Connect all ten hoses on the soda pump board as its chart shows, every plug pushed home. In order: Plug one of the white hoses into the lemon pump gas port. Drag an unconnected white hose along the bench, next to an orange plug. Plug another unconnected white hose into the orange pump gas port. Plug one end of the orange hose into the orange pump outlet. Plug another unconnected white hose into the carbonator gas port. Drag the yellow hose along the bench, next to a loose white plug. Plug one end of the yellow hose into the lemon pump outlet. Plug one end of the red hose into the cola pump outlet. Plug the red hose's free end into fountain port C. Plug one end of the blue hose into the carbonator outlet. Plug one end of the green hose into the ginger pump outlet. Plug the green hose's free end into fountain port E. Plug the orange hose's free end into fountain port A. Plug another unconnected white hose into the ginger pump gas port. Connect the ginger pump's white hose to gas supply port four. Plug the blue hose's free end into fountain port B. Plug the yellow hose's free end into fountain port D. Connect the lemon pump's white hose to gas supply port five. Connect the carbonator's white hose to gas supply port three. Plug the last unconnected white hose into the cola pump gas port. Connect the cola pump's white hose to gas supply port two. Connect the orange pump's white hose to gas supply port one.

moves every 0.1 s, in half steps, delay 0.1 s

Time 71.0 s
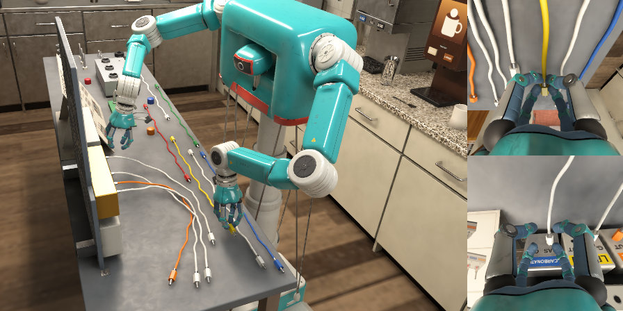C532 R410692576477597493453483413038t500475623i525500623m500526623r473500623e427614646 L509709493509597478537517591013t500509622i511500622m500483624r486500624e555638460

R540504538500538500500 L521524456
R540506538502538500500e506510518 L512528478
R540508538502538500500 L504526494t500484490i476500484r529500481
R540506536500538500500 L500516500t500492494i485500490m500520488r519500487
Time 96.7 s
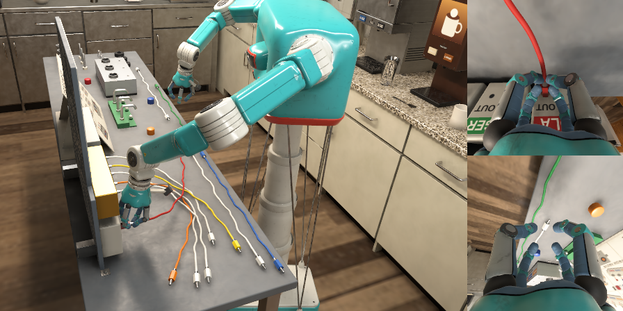C532 R454687667482597517402483497037t500475623i526500623m500525623r475500623e500607713 L438703485480598491591515462012t500510621i510500621m500484622r484500622e499608459

L482496490
L482496490
hold
hold
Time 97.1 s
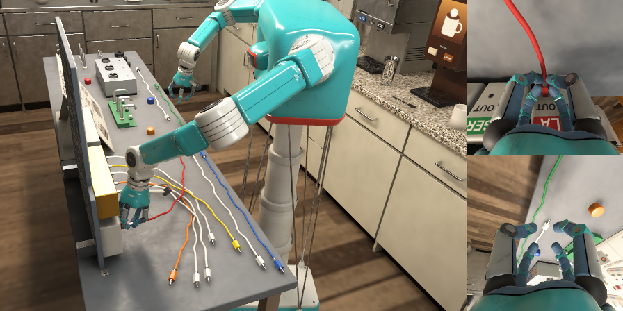C532 R454687667482597517402483497037t500475623i526500623m500525623r475500623e500607713 L438703485481598492591515461012t500510621i511500621m500484622r484500622e499608459

hold
L482496488
L482496486
L482494488
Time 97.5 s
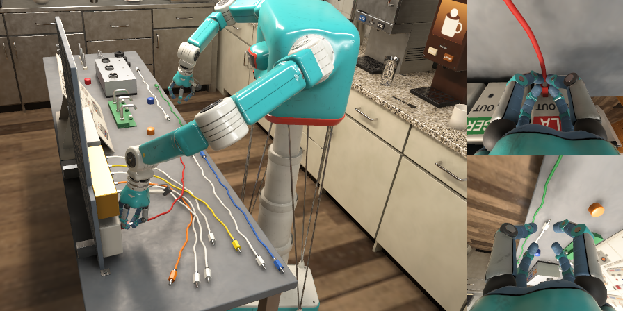C532 R454687667482597517402483497037t500475623i526500623m500525623r475500623e500607713 L437703484480598492591515461012t500510621i510500621m500484622r484500622e498608459

L488492494
L486494496
L486496496
L486498496
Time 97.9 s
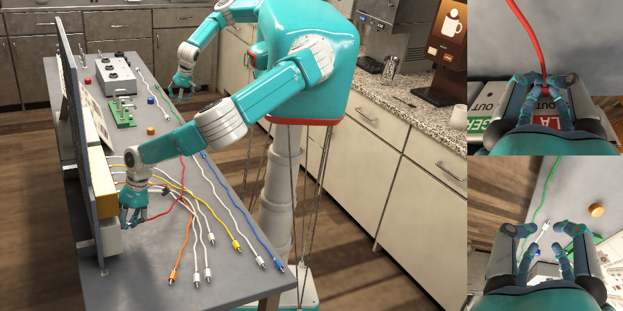C532 R454687667482597517402483497037t500475623i526500623m500525623r475500623e500607713 L437703484481598491591515462012t500510621i510500621m500485622r484500622e498608459

L488500494
L488498492
L490496490
L488494492
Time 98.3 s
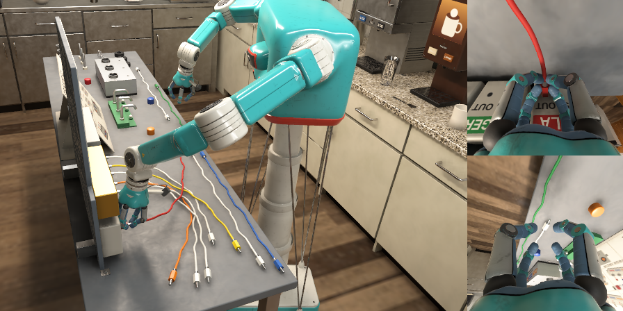C532 R454687667482597517402483497037t500475623i526500623m500525623r475500623e500607713 L437703484480598492591515461012t500510621i511500621m500484622r484500622e498608459

L488492492
L488494494
L488496494
hold
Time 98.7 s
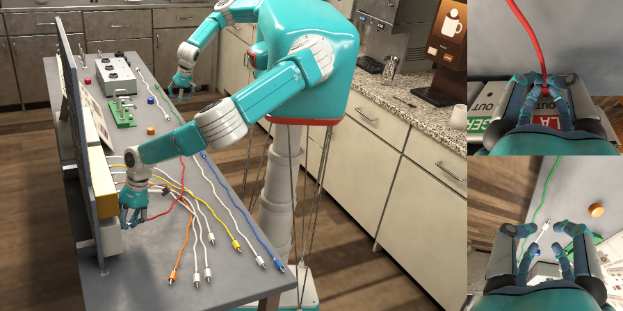C532 R454687667482597517402483497037t500475623i526500623m500525623r475500623e500607713 L437703484481598492591515461012t500510621i510500621m500484622r484500622e498608459

hold
R502498496500506500500 L494496496t500481486i472500478m500532477r531500477
R506498492500512500500 L500496498t500493494i487500490m500517489r517500489
R512498488500518500500 L502496500t500509501i507500500m500498499r498500499
